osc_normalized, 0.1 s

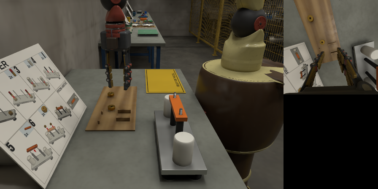R 569 -6 138, -1 2 -100, -85 53 2, 48. Camera 731 699 410, -30 -86 -41, -94 33 0

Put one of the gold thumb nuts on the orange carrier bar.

[0.040, -0.080, -0.114, 0.000, 0.001, 0.244, 0.27]
